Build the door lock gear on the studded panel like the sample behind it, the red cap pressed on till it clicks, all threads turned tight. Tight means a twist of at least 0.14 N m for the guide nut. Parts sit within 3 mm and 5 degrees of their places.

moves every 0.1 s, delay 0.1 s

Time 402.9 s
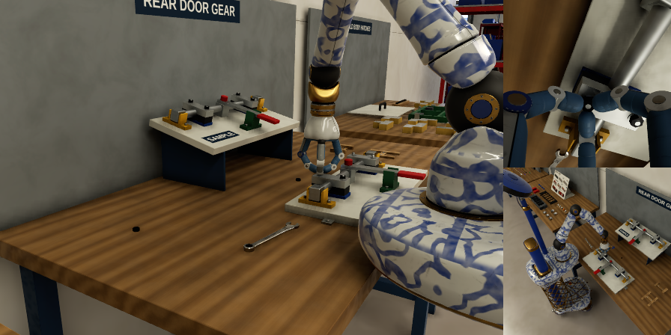C515 R542575512500600500589500454014t500486632i513508632m487507633e551454456

R500500499500444500500i502501500
R500500500500445500500t500498500
R500500500500445499500e517496510
R500499500500445499500
R501499500500445500500
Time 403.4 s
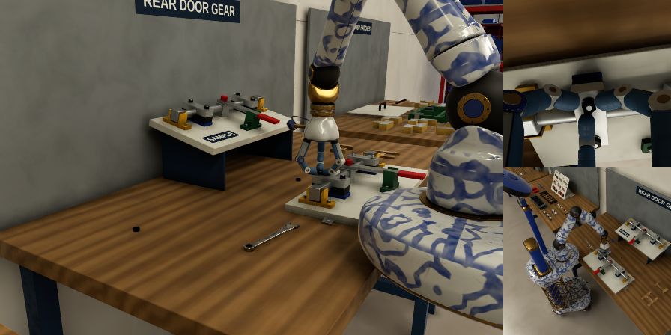C515 R542575512501600501579499561019t500483632i515509632m484508633e560452460

R501500499499445500500
R500500500499445500500
R500500500500445500500
R501500500500445500500
R501500500500445500500
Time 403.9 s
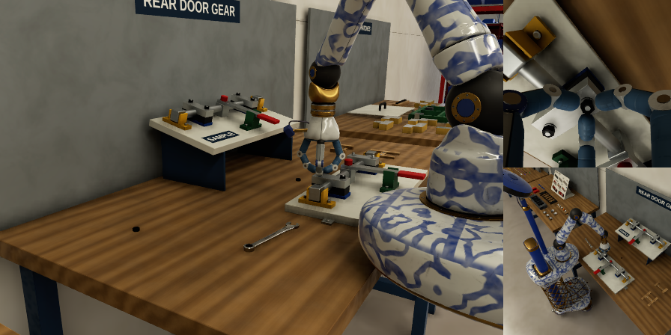C515 R543575512500600500499500600019t500483632i515509632m484508633e567451464

R500500500500445500500
R500500500500445499500
R501499500500445499500
R501500500500445500500
R501500500500445500500
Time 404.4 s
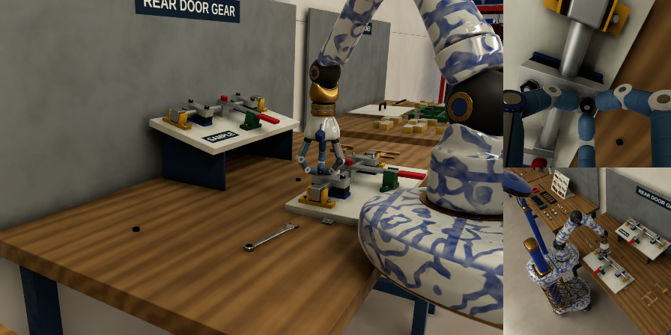C515 R543575512500600500414500550019t500483632i515509632m484508633e574451468

R500500500500445500500
R500500501500445500500
R500500501500445500500
R500500500500445500500
R500500500500445500500
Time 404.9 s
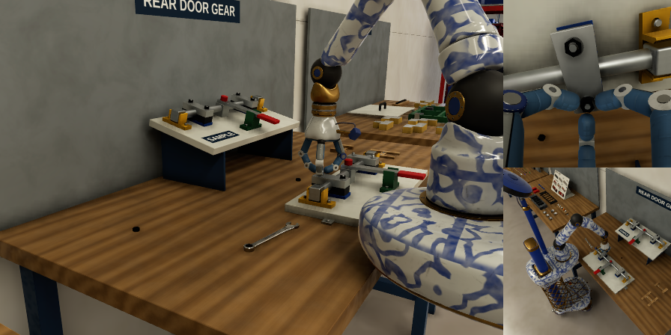C515 R543575512500600500418500443019t500483632i515509632m484508633e581453473

R500499501500445500500
R500499501501445500500
R500500500501445500500
R500500499500445500500
R499500500500445500500
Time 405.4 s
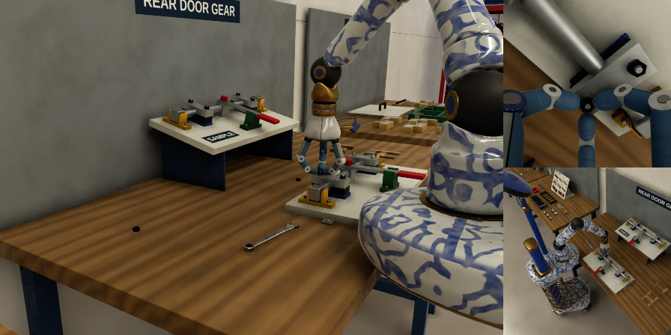C515 R543575512500600500496500400019t500483632i515509632m484508633e589455477

R499500500500445500500
R499500499500449500500
R500500499501468500500
R500500500500488500500
R500500500500498500500
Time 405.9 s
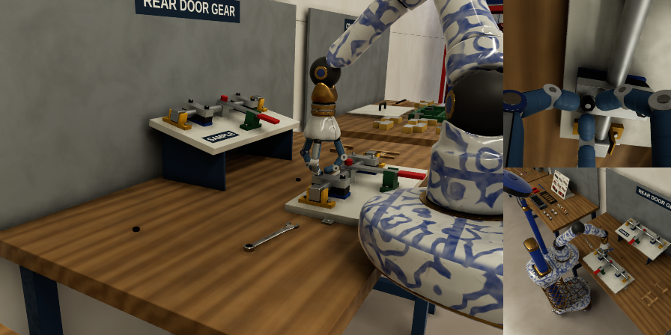C515 R543575512501600500562500421019t500483632i515509632m484508633e594458481

hold
hold
Rt500503500i498498500m503499500
R500500500500502500500t500505500i496497500m505498500
R500500500500505500500t500505500m505498500
R500500500500511500500t500504500i496498500m505497500
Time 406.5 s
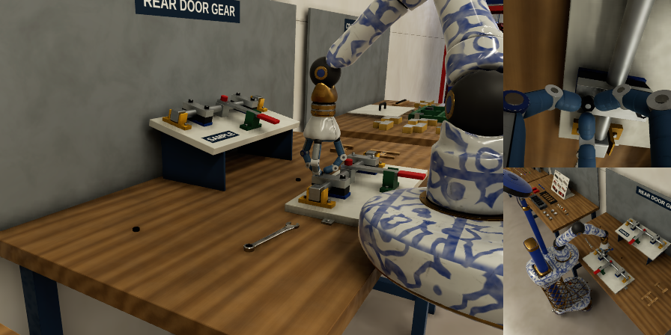C515 R543575512500600500560500420013t500487632i513507633m488507633e594458481

R501500500500528500500t500504500i499500500m505497500
R501500500500545500500t500500499i499500499m501499499e491494494
R501500500499554500500t500502498i495498497m504497496
R501500500499556500500t500503497m504497495
R501500500500555500500t500504498i496497498
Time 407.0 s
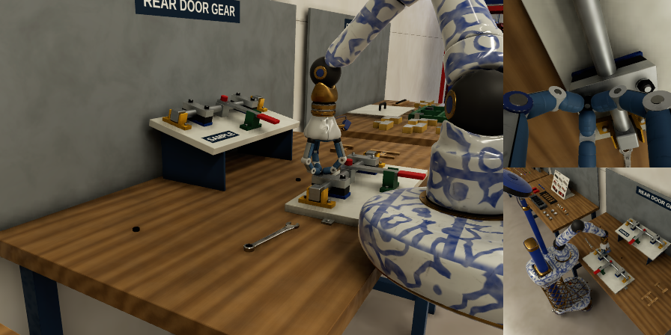C515 R543575512500600500495500400009t500488632i511506632m490506633e589455477

R501500500500555500500m505497497
R501500500500556500500t500504498m506497497
R501500500500556500500t500504497i496496497m507497496
R500501499500555500500t500504497i495496496m508496494
R500501499499555500500t500505497m509496494
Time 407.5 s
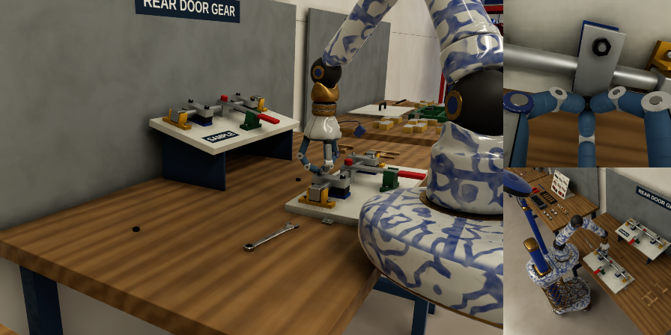C515 R543575512500600501407500463008t500489632i510506632m489506633e580452472

R500501499499555500500i494495496m509495494
R500501499500555500500t500506496i493495495m510495493
R500501499500556500500i493494495
R500501499500555500500t500507496m511495492
R500501499500555500500
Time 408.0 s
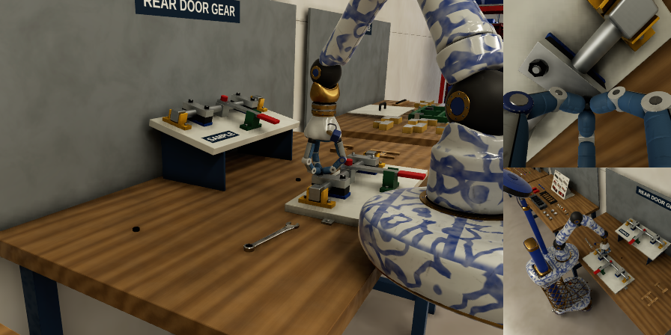C515 R543575512500600500421500561008t500489632i510506632m489506633e573451468

R499501499500555500500
R499501499500555500500
R499501499500556501500
R499501499500556501500
R499501499500555500500
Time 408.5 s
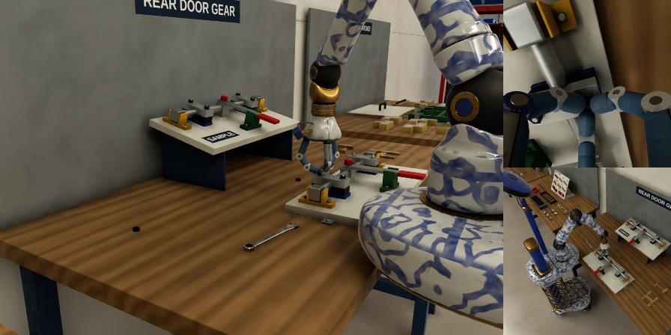C515 R543575512500600500502500600008t500489632i510506632m489506633e565451464

R499501499499555500500e489502495
R499501499500555500500
R499501500500555500500
R499501500500555500500
R499501500500555500500
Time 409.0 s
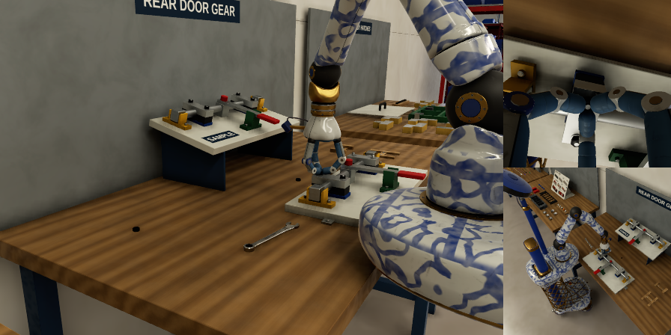C515 R543575512500600500587500550008t500489632i510507632m489506633e558452460

R499501500500555500500
R500501500500555500500
R500501499500555500500
R500501499500556500500
R500501499500552500500
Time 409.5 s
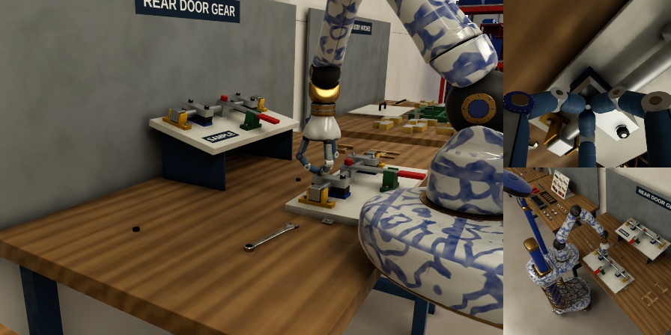C515 R543575512500600500582500442008t500489632i511506632m490506633e550455456

R500501499501532500500
R500501499500511500500
hold
hold
hold
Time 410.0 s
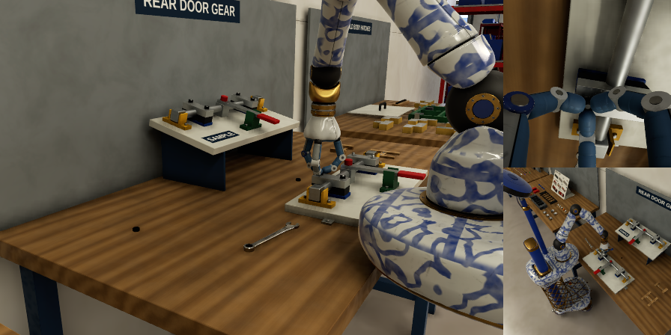C515 R543575512500600500561500421008t500489632i511506632m490506633e548456454

hold
Rt500505496i494494496m509496494
R500501500500497499500t500502499i498498499m503499498
R500501500500493499500t500499500i501500500m499500500
R500501500500486500500i501501500m499501500
R500501500500469500500t500497500i502501500m498501500
R499501499500451500500t500497500i503501500m497502500
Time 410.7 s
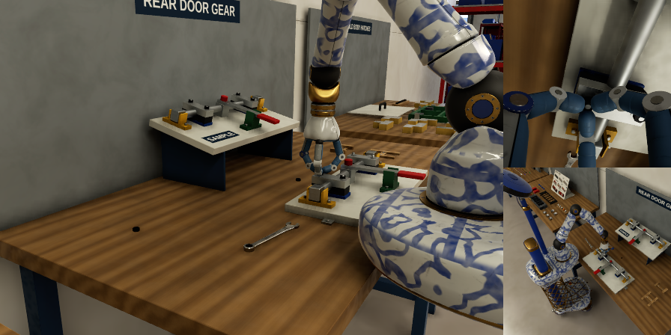C515 R543575512500600500579500438010t500488632i512507632m489506633e549455455

R499501499500443500500t500495500i504502500m496503500
R500500500500442499500t500497500i504502500m497502500
R500499500500442499500
R500499500499442500500t500499500i500500501
R500500500499442500500i499499500
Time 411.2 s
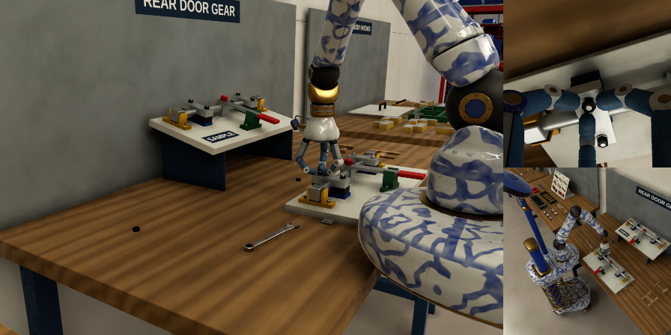C515 R542576512501600500587500550019t500483632i516509633m485509633e557453460

R500500500500442500500e518497510
R500500499500442500500
R501500500500442500500
R501500500500442500500
R501500500500442500500
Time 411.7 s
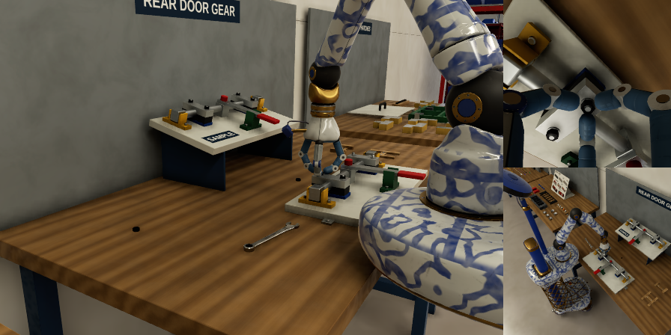C515 R543576512500600500497500600019t500483632i515509632m485509633e566451464

R501499500500442500500
R501499500500446499500
R500500500500466499500
hold
R500500499499498500500
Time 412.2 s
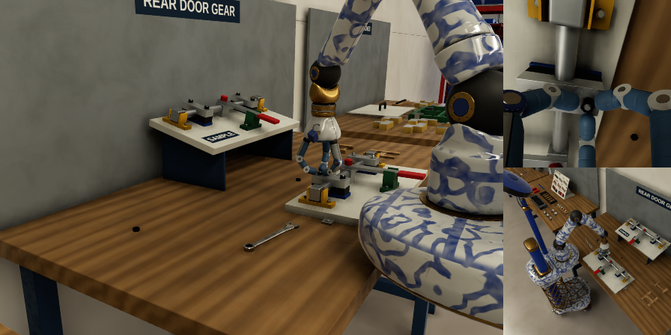C515 R543576512501600500438500579019t500483632i515509632m485509633e571451467

hold
R500500500
hold
R500500500500499500500t500503500i498499500m502499500
R501500501500494500500t500505500i496498500m504497500
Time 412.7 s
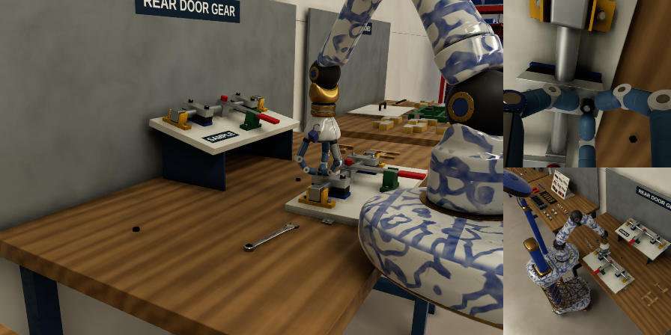C515 R543576512501600500438501578018t500483632i515508632m485509633e571451467

R501500502500489500500i496498500
Rt500504500i496498500m504497500
Rt500504500i498499500m505498500
Rt500499500i499500500m501500500
R500501500t500506495i491495492m509495492
R500502500500504500500t500505495i491495493m508495492
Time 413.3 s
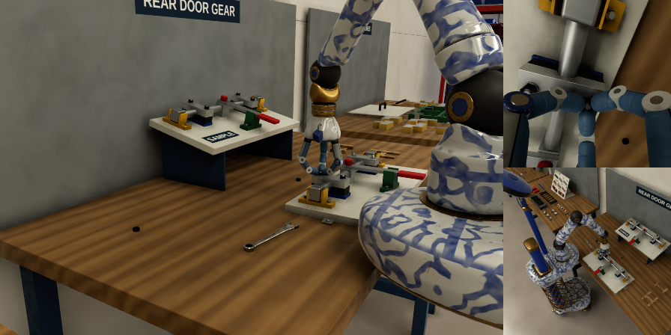C515 R543576512501600500430501572009t500488633i511507633m490506633e572452468

R500501500500508500500t500504497i494496495m506497495
R500501500500517500500i493496496m506496496
R499501500500525500500t500505497i492496495m507496495
R499501499500529500500m508495494
R499501499500530500500t500506497i491495494
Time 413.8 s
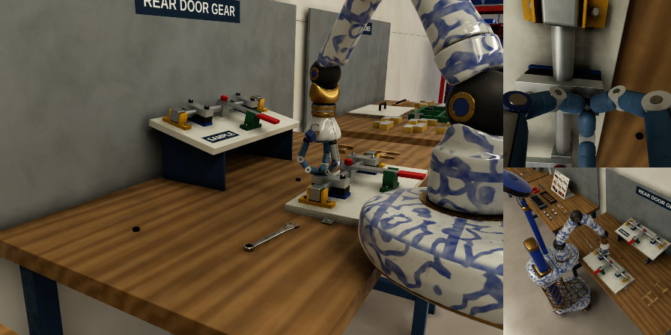C515 R543576512501600500454501589008t500488631i511506632m490506632e569452467

R499501500500530500500i490495493m509494493
R499501500500530500500t500507496m510494493
R499501500501530500500i489494492m511494492
R499501500501529500500
R499501500500524500500t500508495i488493491m512493491
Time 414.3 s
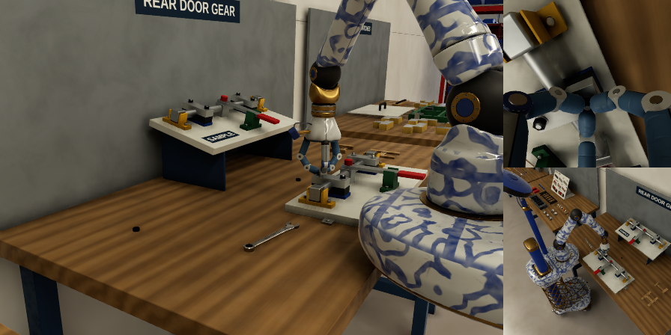C515 R543576512501600500507500600008t500488631i511506632m490506632e565452464

R499501500500518500500t500509494i487493490m512492490
R499501500500515500500
R499501500500515500500t500510494i486492489m514491489
R499501500500515500500
R498501500500515500500t500511493i484492488m515490487
